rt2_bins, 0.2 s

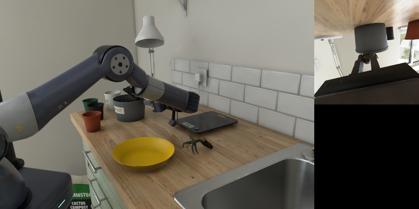R 255 608 94, -86 48 -15, -46 -87 -17, 21. Camera 588 -352 377, -28 92 -28, 96 28 -5

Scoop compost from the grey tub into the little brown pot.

0 128 128 128 128 128 128 255
